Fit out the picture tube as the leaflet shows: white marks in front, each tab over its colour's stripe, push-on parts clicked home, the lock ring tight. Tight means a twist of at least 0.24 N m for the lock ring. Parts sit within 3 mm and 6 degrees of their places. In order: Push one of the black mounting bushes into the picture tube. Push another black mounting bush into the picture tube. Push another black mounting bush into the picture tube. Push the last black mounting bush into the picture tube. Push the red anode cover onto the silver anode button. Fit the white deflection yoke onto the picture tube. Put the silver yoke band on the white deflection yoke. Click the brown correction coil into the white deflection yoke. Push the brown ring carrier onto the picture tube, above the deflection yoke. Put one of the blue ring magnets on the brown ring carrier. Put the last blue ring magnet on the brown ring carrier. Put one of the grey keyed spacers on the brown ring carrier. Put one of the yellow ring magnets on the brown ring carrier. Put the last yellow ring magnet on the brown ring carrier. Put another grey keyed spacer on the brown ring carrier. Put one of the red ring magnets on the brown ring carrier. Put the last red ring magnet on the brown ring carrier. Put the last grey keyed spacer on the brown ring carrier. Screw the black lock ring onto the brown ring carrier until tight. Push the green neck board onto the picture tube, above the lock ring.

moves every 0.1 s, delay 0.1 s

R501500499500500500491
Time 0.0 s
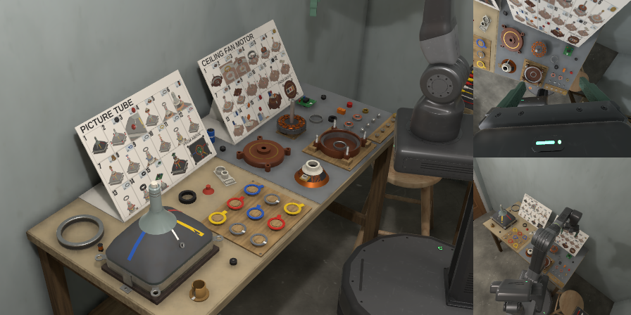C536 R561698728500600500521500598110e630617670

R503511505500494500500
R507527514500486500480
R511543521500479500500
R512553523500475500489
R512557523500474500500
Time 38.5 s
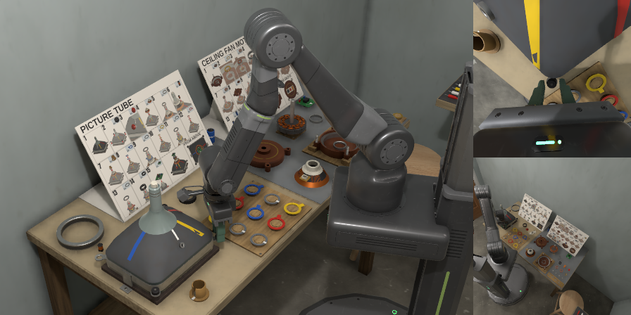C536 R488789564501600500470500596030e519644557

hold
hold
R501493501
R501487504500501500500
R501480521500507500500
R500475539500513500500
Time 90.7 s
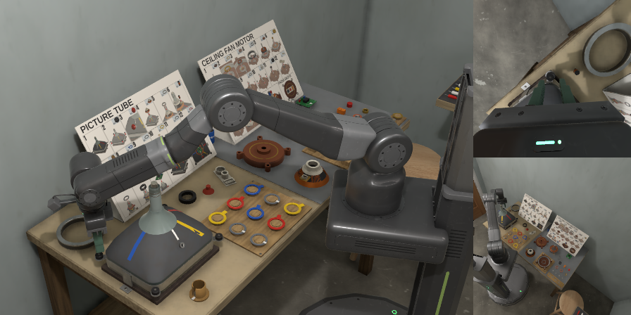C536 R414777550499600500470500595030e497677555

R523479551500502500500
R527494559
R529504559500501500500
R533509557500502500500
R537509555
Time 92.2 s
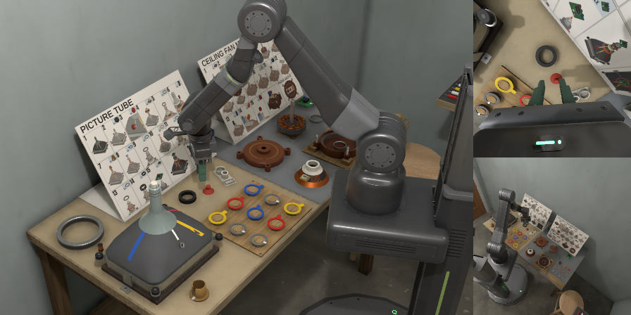C536 R476787627500600499478501598030e516649598

R507511505
R502504501
hold
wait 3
R500499499
R500499498
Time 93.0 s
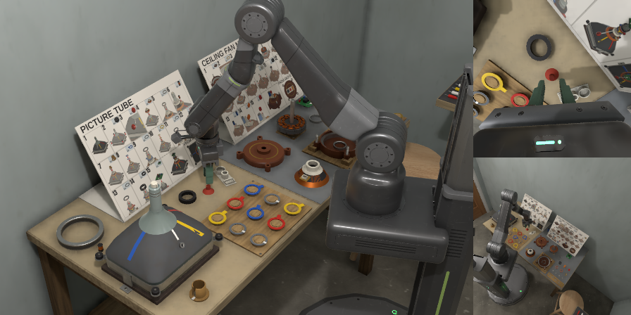C536 R479791629500600499479501598030e514652602

hold
hold
hold
R501509500
R500518500501500500500
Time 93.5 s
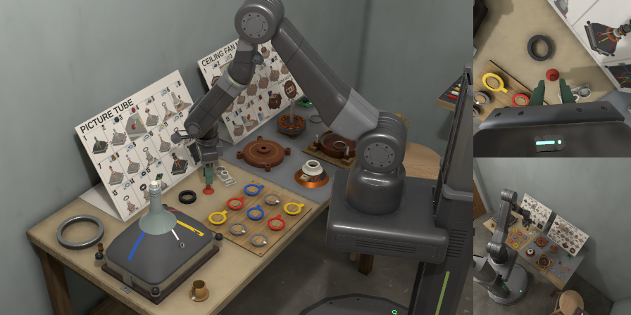C536 R479792628500600499479501598030e514652602

R500517500
R501510499
R501506499
R501505499
hold
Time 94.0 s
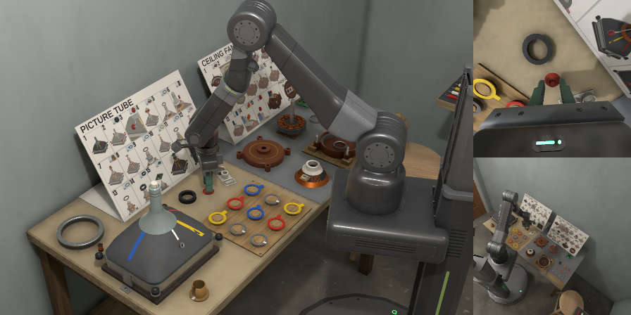C536 R478799628500600500479500598030e510657602

hold
R501500500500500500471
hold
hold
hold
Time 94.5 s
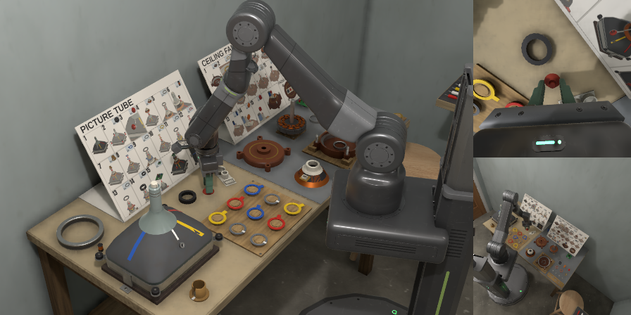C536 R479800628500600500479500598023e509657603

hold
hold
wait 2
R501495500
R501488499
R501473493500499500500
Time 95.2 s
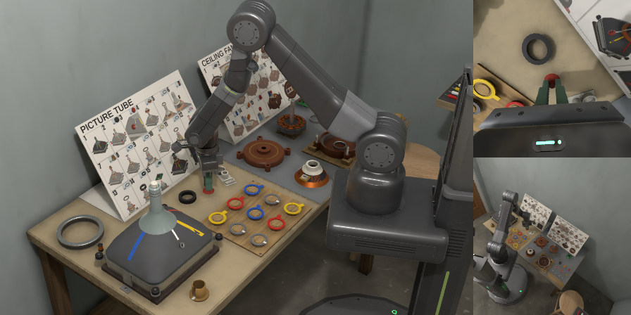C536 R479798629500600500479500598013e510657602

R501460484500498500500
R502457468500497500500
R504463453500497500500
R504472443500497500500
R505480439500497500500
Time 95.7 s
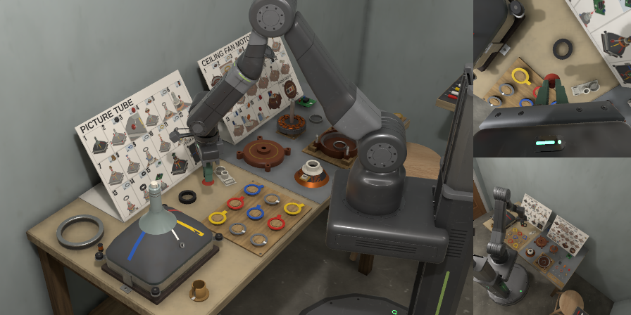C536 R479779612500600501475499597013e521643591

R505486437500497500500
R504489436500497500500
R503490438501497503500
R503491443504497507500
R502493457507498511500
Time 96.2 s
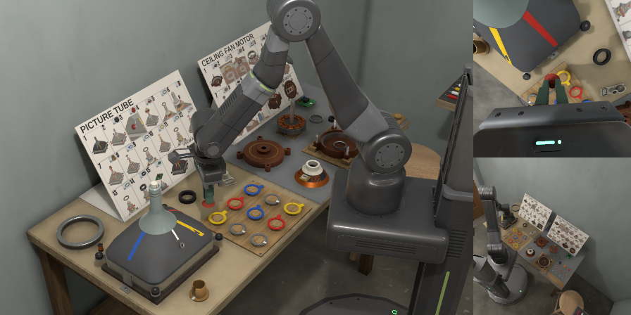C536 R482771575495600505469494595013e533634567

R499495471508500513500
R498495478508500514500
R498495479508500514500
R498495477508501514500
R497496475508502515500
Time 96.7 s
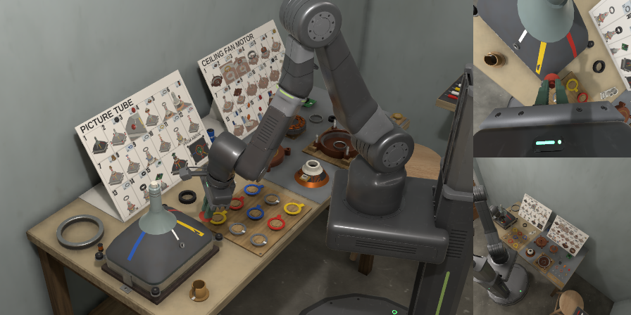C536 R481769562473594519472473592013e538633558

R496496475507502515500
R496496476507503515500
R493496471510505519500
R488497460513507525500
R486500459512508525500
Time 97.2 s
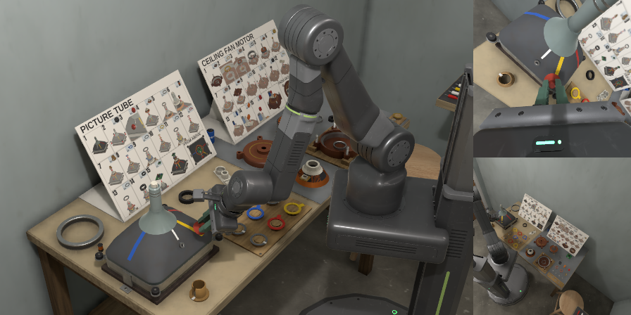C536 R477767544444572541495448585013e537641539

R487503471508507520500
R491503486505504512500
R496501496
hold
hold
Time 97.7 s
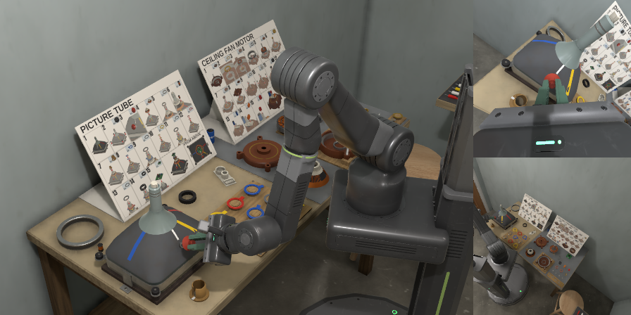C536 R473768535435556550511441580013e534650526

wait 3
R501500502
hold
R501499502
hold
hold
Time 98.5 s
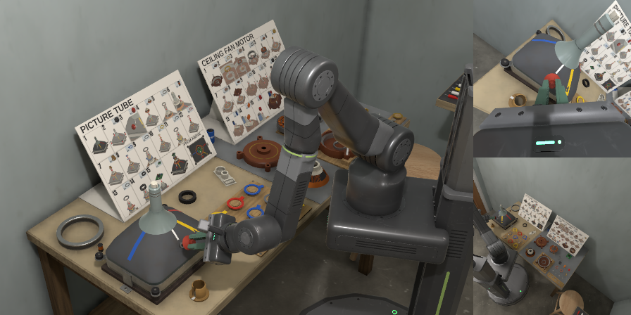C536 R473768536435557550511441580013e534650526

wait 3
R498506505
R495512509499501500500
R493514511
R493512511
R494509509
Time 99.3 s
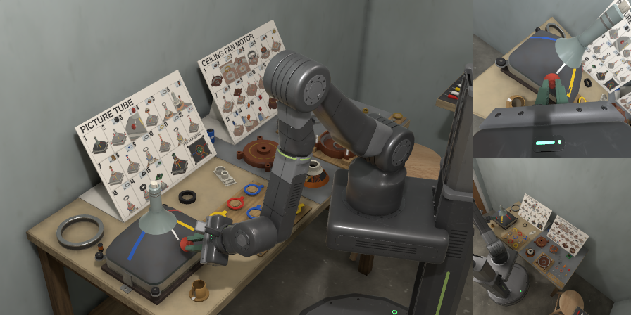C536 R471773539435557551512442581013e529653527

R495506507
R495505506
R494505506
R493506506
R491508508
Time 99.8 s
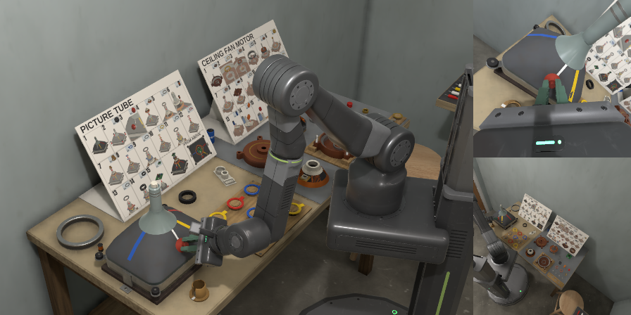C536 R468776542435557550512442581013e525656529

R491509508
hold
hold
R497503503
R503499499
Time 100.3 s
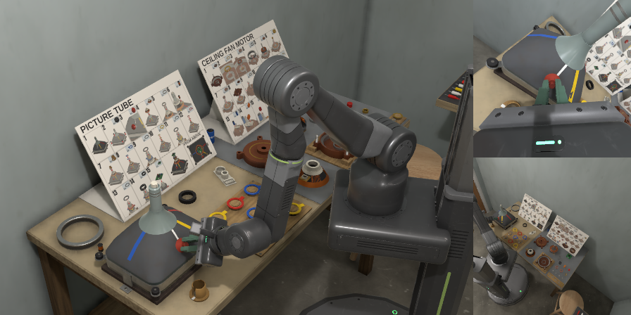C536 R468776542434556550512442580013e524657529

R504498499
hold
hold
R502498500500501500514
hold
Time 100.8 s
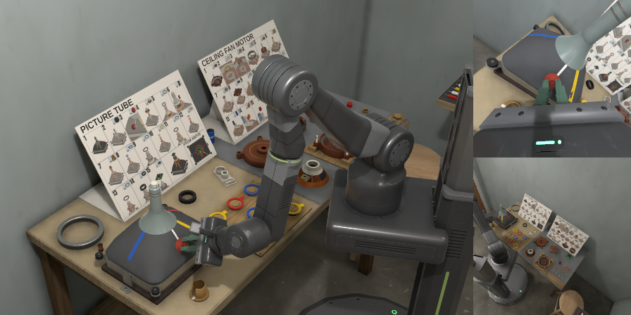C536 R468776542435557550512442581013e525656529

hold
hold
hold
hold
R501499501
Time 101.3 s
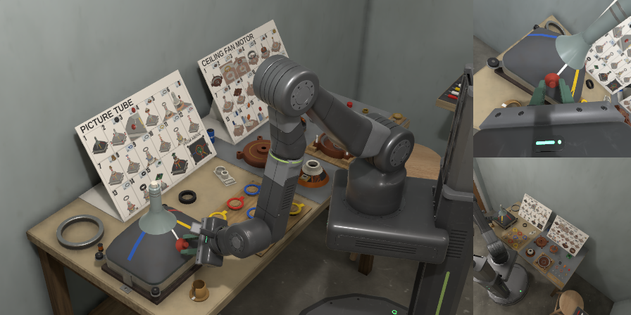C536 R468776541435557551512442581027e525656528

R501499501
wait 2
R507494496
R515489493499499498503
R525493505495492488500
R533500522490486478504
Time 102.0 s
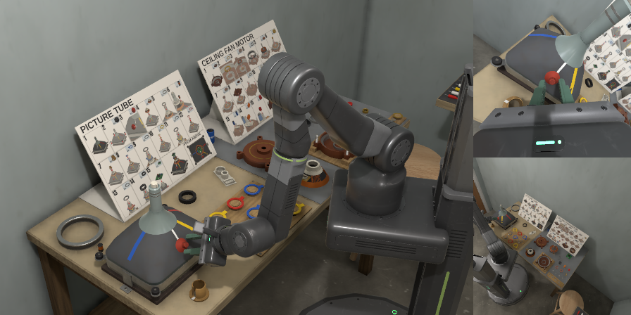C536 R471774540436558550511442581027e529653527

R537504534486484472500
R536506535486485471506
R527504525490490478500
R516502514494495487500
R511502509496497491500
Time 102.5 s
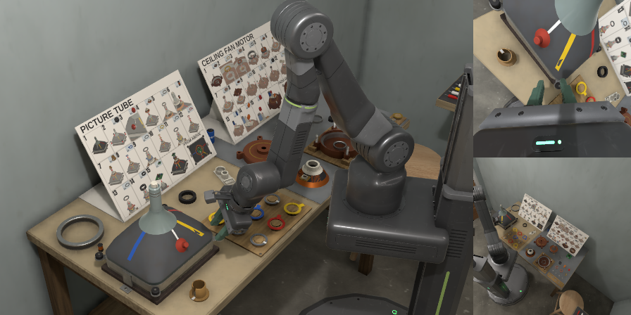C536 R489775554461590520467466588033e535636555

R510502510497498492500
R510502511497498492500
R510501510497498492500
R508500511497498493500
R509501510497497493503
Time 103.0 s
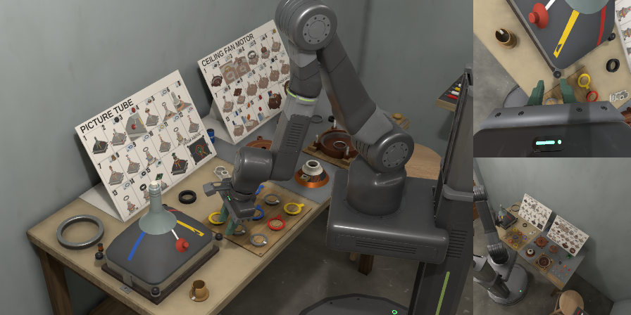C536 R494776559475596512459478588033e537634557

R512502512497497492500
R515502514497498490500
R516502515496498490500
R516502514496498490500
R516501515496498490500
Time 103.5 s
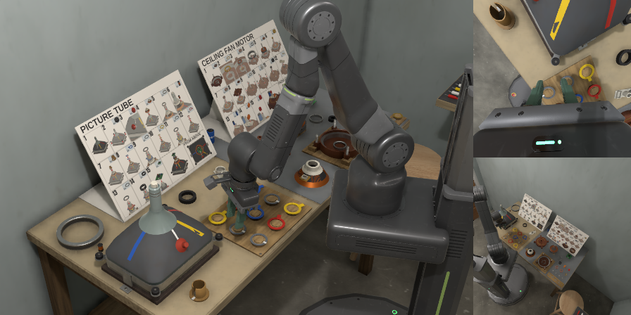C536 R500777566490599504452492587036e538633560

R519501521497497491503
R528503537498495495500
R536504550499494499503
R539504554500494500500
R539504554501494500503
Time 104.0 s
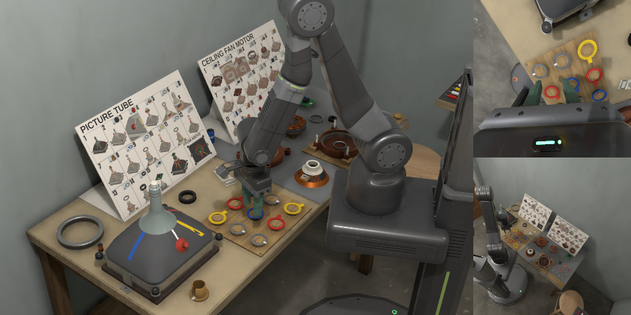C536 R515779585499600499445500583042e537631574

R539504554501494500500
R540504555501494500503
R540504555501494500500
R539505555501494499500
R539505555501494499500
